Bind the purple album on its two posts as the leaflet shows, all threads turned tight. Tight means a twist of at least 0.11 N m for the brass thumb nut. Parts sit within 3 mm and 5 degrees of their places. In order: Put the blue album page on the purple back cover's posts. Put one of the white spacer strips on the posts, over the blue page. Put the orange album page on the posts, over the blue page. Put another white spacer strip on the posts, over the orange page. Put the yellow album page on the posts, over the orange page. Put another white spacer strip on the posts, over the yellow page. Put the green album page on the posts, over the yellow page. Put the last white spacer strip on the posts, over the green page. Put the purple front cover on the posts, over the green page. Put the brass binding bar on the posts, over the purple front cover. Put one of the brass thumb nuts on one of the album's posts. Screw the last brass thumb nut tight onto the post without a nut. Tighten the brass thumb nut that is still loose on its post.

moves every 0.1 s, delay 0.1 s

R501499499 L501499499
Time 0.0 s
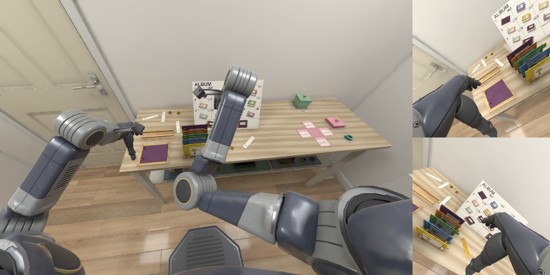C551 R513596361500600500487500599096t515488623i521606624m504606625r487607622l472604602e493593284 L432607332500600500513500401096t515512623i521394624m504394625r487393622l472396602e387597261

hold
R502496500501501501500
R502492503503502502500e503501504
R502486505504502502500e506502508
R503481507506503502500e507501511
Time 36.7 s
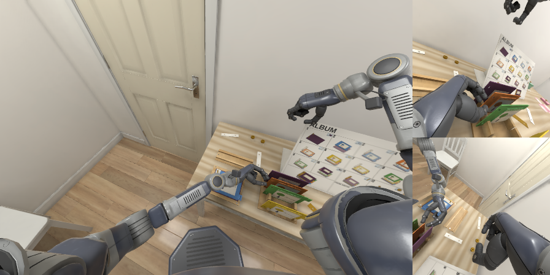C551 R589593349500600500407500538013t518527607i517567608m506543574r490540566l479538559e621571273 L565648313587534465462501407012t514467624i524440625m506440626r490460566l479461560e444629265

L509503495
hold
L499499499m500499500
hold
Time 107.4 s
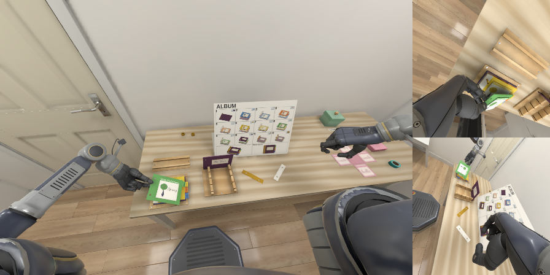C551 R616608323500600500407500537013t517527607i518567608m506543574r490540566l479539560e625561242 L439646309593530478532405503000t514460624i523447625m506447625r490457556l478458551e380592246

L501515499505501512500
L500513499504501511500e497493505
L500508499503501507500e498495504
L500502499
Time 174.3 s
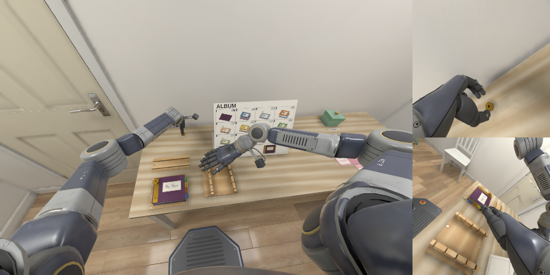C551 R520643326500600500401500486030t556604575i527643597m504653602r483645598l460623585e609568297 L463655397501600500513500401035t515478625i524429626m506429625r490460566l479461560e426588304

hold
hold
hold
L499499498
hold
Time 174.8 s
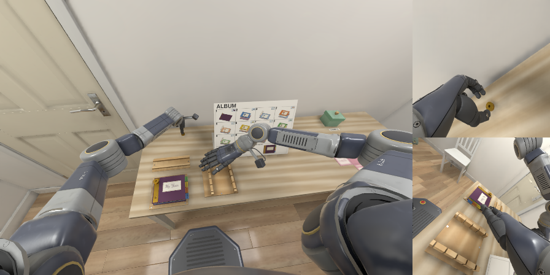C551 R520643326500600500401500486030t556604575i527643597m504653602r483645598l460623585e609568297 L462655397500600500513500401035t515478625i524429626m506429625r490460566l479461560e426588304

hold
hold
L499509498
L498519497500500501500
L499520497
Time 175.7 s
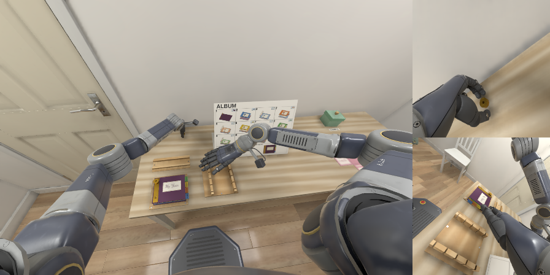C551 R520643326500600500401500486030t556604575i527643597m504653602r483645598l460623585e609568297 L462664396499600500513500401035t515478625i524429626m506429625r490460566l479461560e429591303

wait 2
Lt500495500i500505500m500503501
Lt500494500i500506500m500504501
Li500506500m500505500
Lt500495500i500506500m500506500
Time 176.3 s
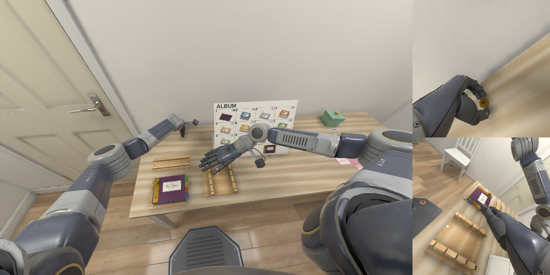C551 R520643326500600500401500486030t556604575i527643597m504653602r483645598l460623585e610568297 L462664396499600500513500401026t515474625i524433626m506432626r490460566l479461560e429591303

Lt500495500i500506500m500506500
Li500506500m500506500
Lt500501500i500501500m500506500
Lt500498499i500503499m500501499
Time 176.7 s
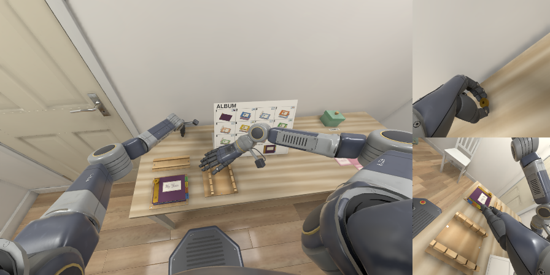C551 R520643326500600500401500486030t556604575i527643597m504653602r483645598l460623585e610568297 L462664397500600500513500401018t515471625i524438626m506439626r490460566l479461560e429591303

Lt501491497i499505498m500502498r500500499l500500499
Lt501485496i499507498m500503498r500500497l500500497
Lt501487497m500504498l501500497
Lm500505498r500500497
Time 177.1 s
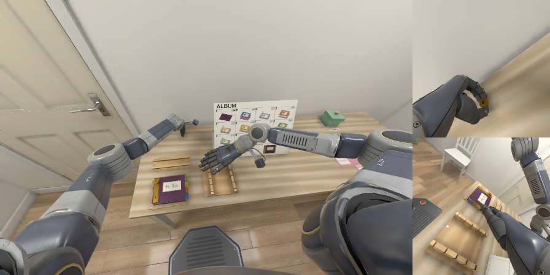C551 R520643326500600500401500486030t556604575i527643597m504653602r483645598l460623585e610568297 L462664396499600500513500401016t515470624i524439626m506439625r490460564l479461558e429591303

Lr500500497l501499497
Lr500500497
hold
R498501498 L499498498r500500497l500500498
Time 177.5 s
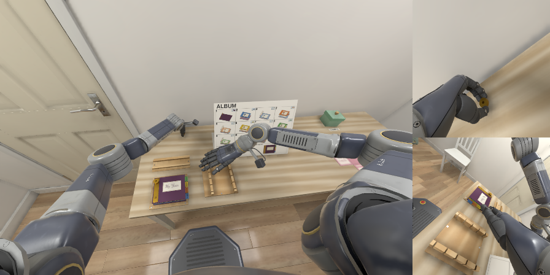C551 R520643326500600500401500486030t556604575i527643597m504653602r483645598l460623585e610568297 L462664396500600500513500401015t515469624i524439626m506439625r491460561l479460555e429591303

R486507491e492500510 L499492498
R472513484 L499483497
R467516481 L497472487500503500500i498507498r499499498l500499498
R467516480 L495465476500507500500e462491490
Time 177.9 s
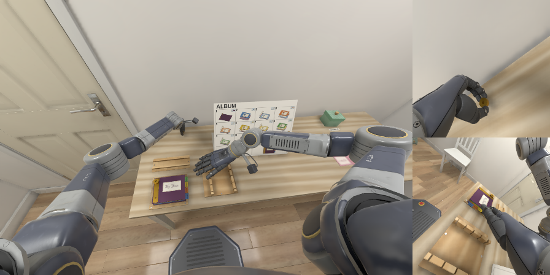C551 R512647322500600499401500486030t556604575i527643597m504653602r483645598l460623585e606569301 L462659395499600500512500401015t515469624i524439626m506439625r491460558l479460553e426590303

R467515480501501500500e473502524 L493463467500510500500t502488497i499508498
R467515480 L492465461499512500500t502487496i499509497m500506497r500498499l500499499
R467516481 L492468459499513499500t502485496
R470515482 L493469459499513499500i498509497m500507498
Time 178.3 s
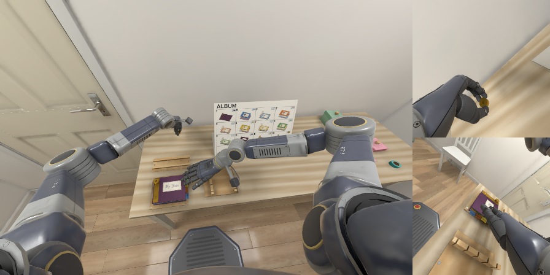C551 R498654313500600500401500487030t556604575i527643597m504653602r483645598l460623585e595570311 L459644381500600501497500400015t515469624i525440626m506439625r490459556l478459551e408587296

R482509488e480504511 L492473457499513500500r500499499e468492476
Re492500504 L492478454499513500500e469492473
L492486451499513500500e471497468
L492491450500514500500e474500465
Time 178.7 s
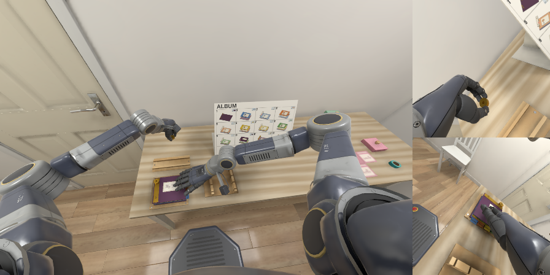C551 R491658310500600500401500487030t556604575i527643597m504653602r483645598l460623585e586572317 L456633362500600500477500403015t515470624i524440626m507440626r490457556l478459551e394585284

L492496449499513500500e476501462
R500499499 L491499449499513500500e479500460
L491502449499513500500e481500457
L491505449499513500500e484500455
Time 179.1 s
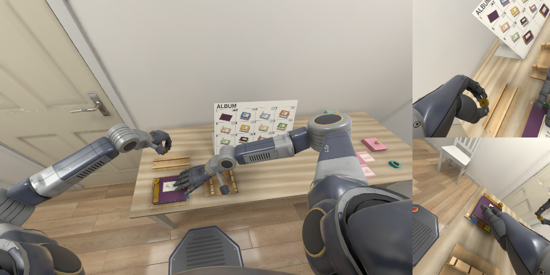C551 R491658310500600500401500487030t556604575i527643597m504653602r483645598l460623585e586572317 L451632340500600501459500409015t515470625i524440626m507440626r490457556l478459551e383585266

L492510450499513500500e487500453
L492514451499513500500e490497453
L493518453499513499500e493494453
L492521455500512499500e496491454
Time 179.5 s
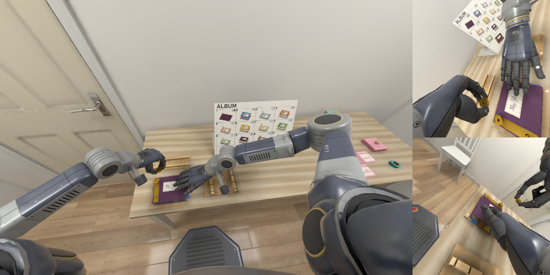C551 R491658310500600500401500487030t556604575i527643597m504653602r483645598l460623585e586572317 L448637318500600500441500419015t515470625i524440626m507440626r490457556l478459551e377585245

L492522456500512500500e499490458
L493523459499511500500e500489465
L496524471499508500500
L498523485500505500500
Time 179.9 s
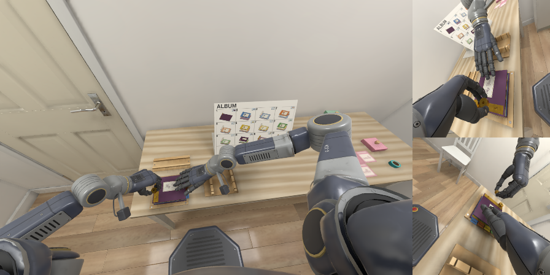C551 R491657310500600500401500487030t556604575i527643597m504653602r483645598l460623585e586572317 L444647300500600500429500430015t515470625i524440626m507440626r490457556l478459551e376581226

L500514494
Lt503485495m499506497
hold
hold
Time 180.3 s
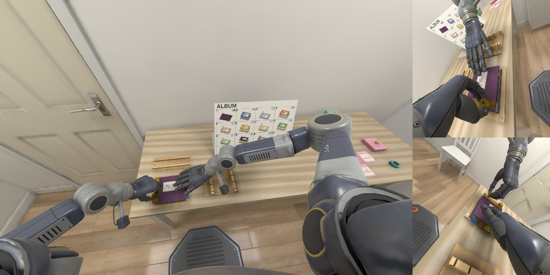C551 R491657310500600500401500487030t556604575i527643597m504653602r483645598l460623585e586572317 L444652298501600500427500432015t516469624i524440626m506440625r490457556l478459551e377581223

hold
hold
R501500499 L501499500
hold
hold
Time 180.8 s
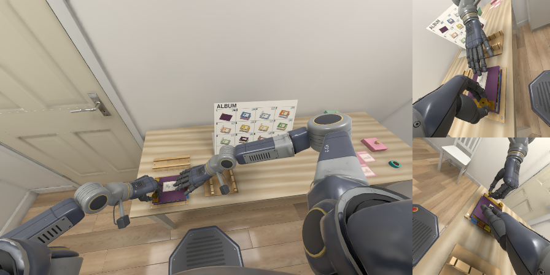C551 R491658310500600500401500487030t556604575i527643597m504653602r483645598l460623585e587572317 L444652298500600500427500432015t516469624i524439626m506440625r490457556l478459551e377581223

hold
L500500500
hold
L500501499
L500503499
L500503499t501485496
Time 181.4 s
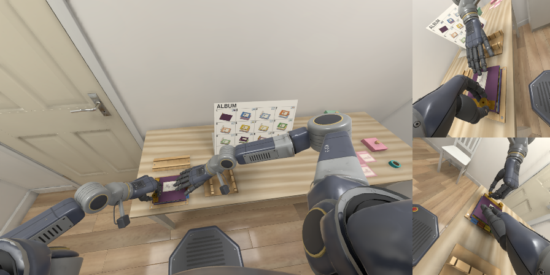C551 R491658310500600500401500487030t556604575i527643597m504653602r483645598l460623585e587572317 L444653298500600500427500432015t516469624i524439626m506440625r490457556l478459551e377581223

L501503499
L501503499
L500503499
hold
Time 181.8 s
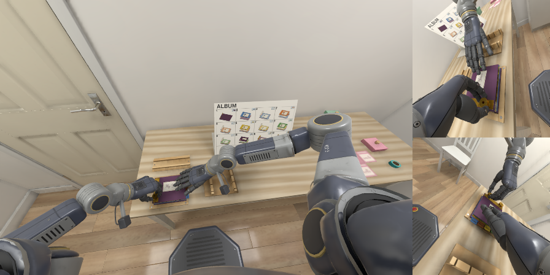C551 R491658310500600500401500487030t556604575i527643597m504653602r483645598l460623585e587572317 L444654298500600500427500432014t516469624i524440626m506440625r490457556l478459551e377582223

hold
L501499500
hold
R501501499
R501510499
R501519500
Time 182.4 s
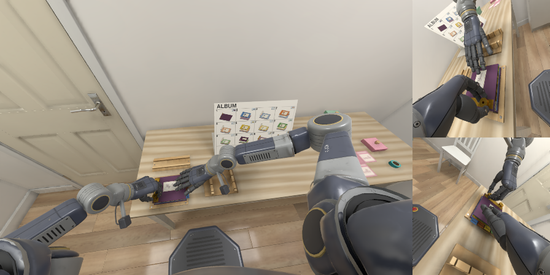C551 R491658310500600500401500487030t556604575i527643597m504653602r483645598l460623585e587573317 L444655298500600500427500432015t516469624i524440626m506440625r490457556l478459551e377582223

R501516500
R501509499
R501506498m500499501
hold
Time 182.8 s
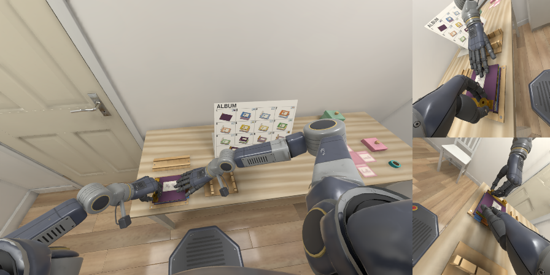C551 R491664310499600500401499487031t556604575i527643597m504656599r483645598l460623585e586577316 L444655298500600500427500432015t516469624i524440626m506440625r490457556l478459551e377582223

R501503499i500500499m501497504
Rm501496505
R501502500500500497500
Ri500500501m501494506
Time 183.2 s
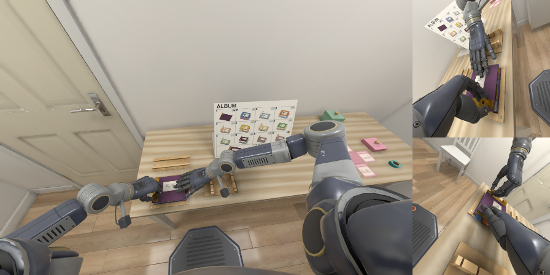C551 R491664310498600500401498487031t556604575i527644596m504656598r483645597l460623585e587578315 L444655298500600500427500432015t516469624i524440626m506440625r490457556l478459551e377582223

Rm500495506r499500500 Lt500485496i498509497
Rm500494507
R502504499 Le505510493
Ri500501499m500493508 Le511520486
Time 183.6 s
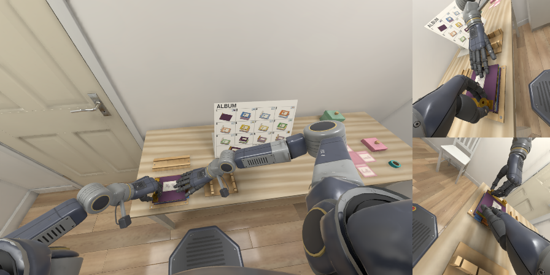C551 R491664310498600500401498487031t556604575i527644597m504656599r482645597l460623585e586578315 L444655298500600500427500432015t515470625i524440626m506440625r490457556l478459551e378584222

R502505499 Lt501486496i498508497m501504498e515524485
Rm500492509 Lt502484495m501505498e514521488
Ri500500499
Rm501491510 Lt502485495
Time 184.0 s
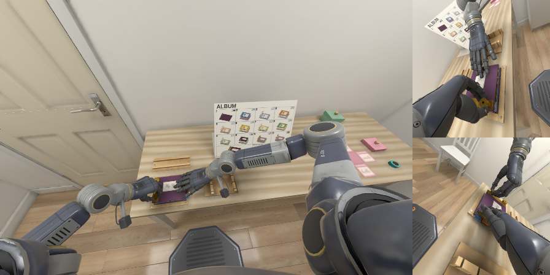C551 R491665310497600500401497487032t556604575i527645595m504656599r482645597l460623585e586579315 L444655298500600500427500432015t515470625i524440626m506439625r490457556l478459551e383592217

R502505500m501490511r501499501 Lt501487496m500504498
Ri500500499 Lt501489497i498507498m500503499
Ri500499501m501489512
Ri500501499 L501500497t501491498i499505498m500503499
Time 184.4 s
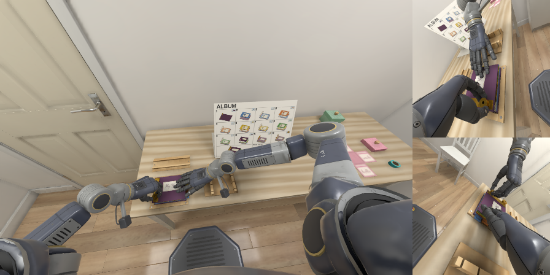C551 R491665310496600500401496487031t556604575i527643597m504655599r482645597l460623585e587579315 L444655298500600500427500432015t515470624i524440626m507439625r490457556l478459551e383592217

R503506500m500489512 L504500489t500497499i500502499m500501499e498493496
Rm500489512 L509500482t500501500i500499500m500499500e495487496
R503506499i499501498m500488512 L512500489t502503500i500497500m500500499e493490507
Ri500501497r499500500 L507500505t501505500i500495500m500500499e491494520
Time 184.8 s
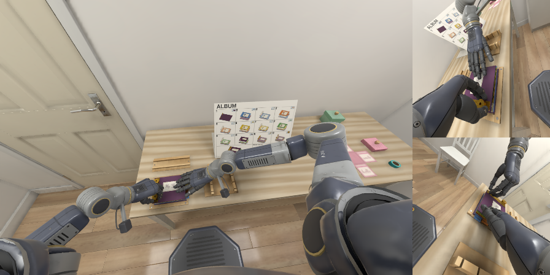C551 R491665310496600500401496487031t556604575i527644596m505656599r483645597l460623585e587579315 L446655294501600500427501432015t514469624i524441625m507435626r490457556l478459551e382589215

Rm500488512 L492500519500500501500t500503500i500495500r500501502l500501501e490492526
Ri500501499m500487513 L478500525t500501500m500498500r500501504l500501503e491489521
Rm500486514 L478499515t499498500r500501503
L486499497t498496500
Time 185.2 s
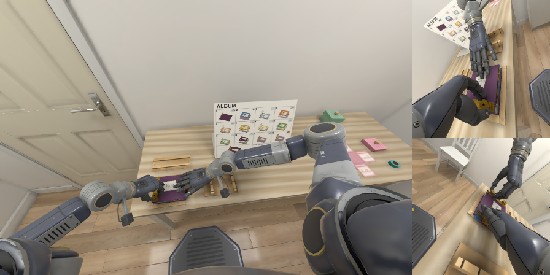C551 R490665310496600500401496487031t556604575i527644597m504655600r482645597l460623585e587579315 L443655301499600500427499432026t516476625i524435625m507435625r490458558l478459552e378586225

Ri500502497 L505500479500500500500r500500502l500500502
Ri500501498m500485515 L523500470t500499500
L524500483i500504499r500500502
Rm500484515 L514500503m500504499r500500502l500500502
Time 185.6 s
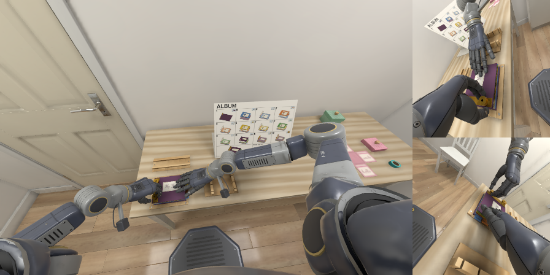C551 R490665310495600500401495487031t556604575i526644597m505655600r482645597l460623585e587579315 L444655295500600500427500432025t515472625i524433626m506431626r490459560l478460555e379585218

Ri501500500m500484515 L495500520
Ri501500499 L480500526r500500502
Rm501484515 L478500515r500500502l501500502
Ri500501498m501484515 L486500498t496495499
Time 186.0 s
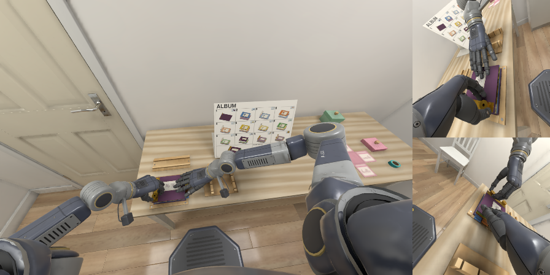C551 R490665310495600500401495487030t556604575i527643598m504654601r482645597l460623585e587579315 L443655301500600499427499432026t518476625i524435625m507435625r490459563l478460557e378586225

Ri500501497 L505500479t499498499r500500502
Ri500501497m500484516 L524499470l500501501
Ri500501496 L525499482t501500500r500501501
R505506500 L513500503r500501501
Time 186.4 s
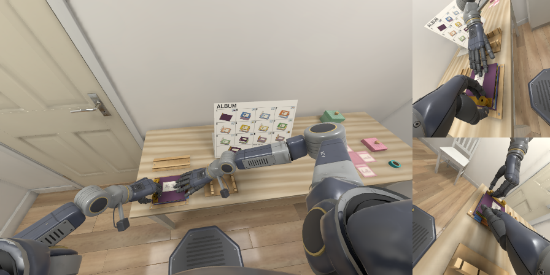C551 R490665310495600500401495487029t556604575i527642599m505654601r482645597l460623585e587579315 L445655295500600500427500432023t515471624i524433625m506432626r490459565l479460558e379585218

R504506501i500501497m500483516 L494500520l501500501
Ri500500501 L480500526
Ri500500501 L478500515t498499500
Ri500499502m501483515 L486499498t496495499
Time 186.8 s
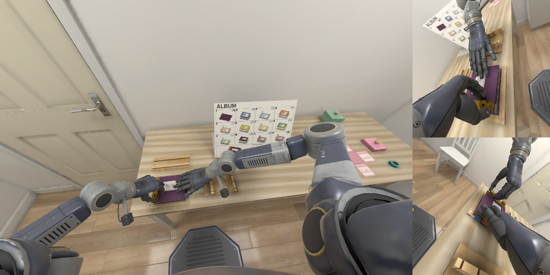C551 R490665310495600500401495487030t556604575i527644595m504654601r482645597l460623585e587579315 L443655301500600499427499432026t518476625i524435625m506435625r490460566l479461560e378586225

L506500479t499499500
Rm500484514 L523500470
Rm500484515 L524500483
L513500503
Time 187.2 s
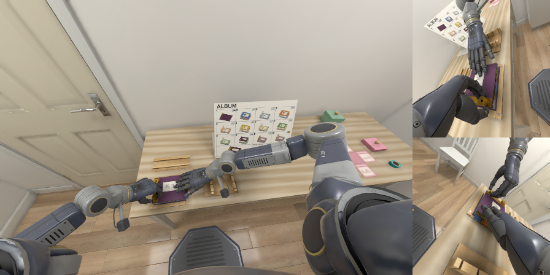C551 R490665310495600500401495487029t556604575i527643597m505654601r482645597l460623585e587579315 L446655294500600500427500432024t515472625i524434625m506432626r490460566l479461560e380587218

Ri500501500m500483515 L495500520e498505517
L480500526e494495517
R504507500 L478499515e494490505
Ri500500499m501483515 L486499498t497495499
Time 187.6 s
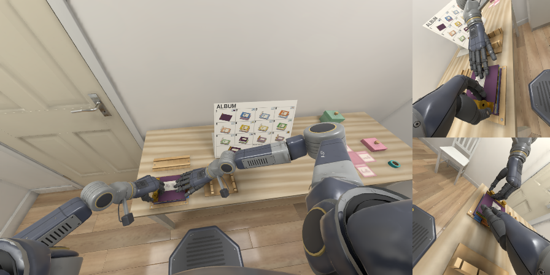C551 R490665310495600500401495487030t556604575i527644597m504653601r482645597l460623585e587579315 L442655302500600500427500432024t516474625i524435625m506435625r490460566l479461560e378586224

Ri500501499 L506500479t499498499
R505506499i500500499m500483516 L523500470e505501484
Ri500499501 L524500483e500501502
Ri500499501 L514500503t500501500e497504516
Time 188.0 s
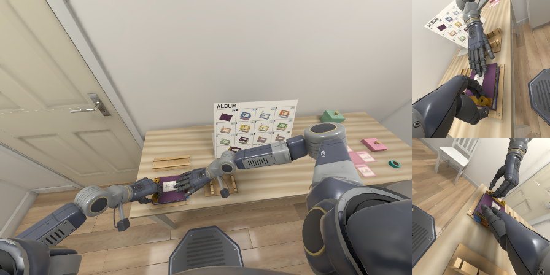C551 R490665310495600500401495487030t556604575i527644596m505653602r482645597l460623585e587579315 L444655295500600500427500432024t515471624i524434625m506431626r490460566l479461560e379585218

L495500520
L479500526
L478499515
Rm501483515 L486499497t497495499
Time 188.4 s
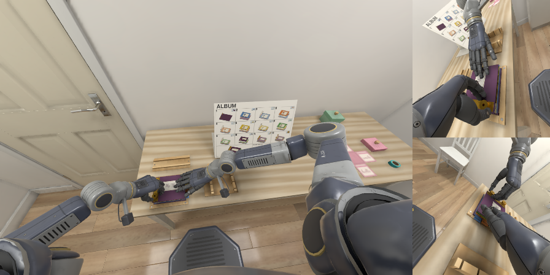C551 R490665310495600500401495487030t556604575i527643597m504653602r482645597l460623585e587579315 L443655301500600499427499432026t517476625i524435625m506435625r490460566l479461560e377584227

L506500478t500498500
L524500470
R505506499 L524500483
L513500503
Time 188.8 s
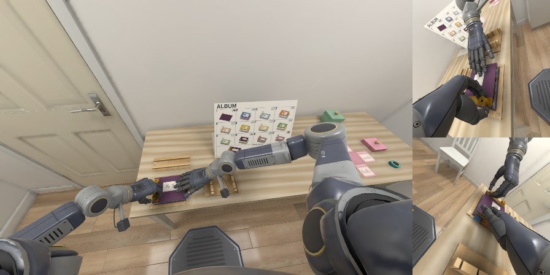C551 R490664310495600500401495487029t556604575i527643597m505653602r482645597l460623585e587579315 L445655295500600500427500432024t515471624i524433625m506431626r490460566l479461560e378583220

L494500520
R504507501 L480500526
Rm502484515 L478499515t498499500
L486499498t497496499
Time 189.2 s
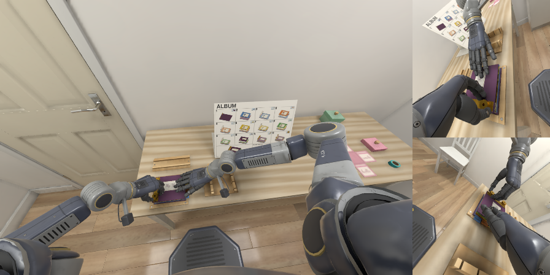C551 R490664310495600500401495487029t556604575i527643597m504653602r482645597l460623585e587579315 L443656301500600499427499432025t518475625i524435625m506435625r490460566l479461560e377584226

L506500479t499499500
Rm501484515 L524500470
Rm500484515 L524500482
L513500503
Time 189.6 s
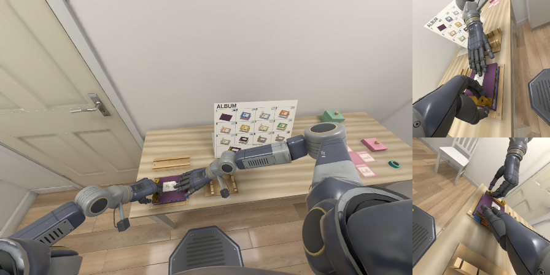C551 R490664310495600500401495487030t556604575i527643597m505653602r482645597l460623585e587579315 L445655295500600500427500432024t515472624i524433625m506432626r490460566l479461560e378583220

Rm500484514 L494500520
Rm501484514 L480500526e493492518
R504508500 L478500515
L486499498t497496499
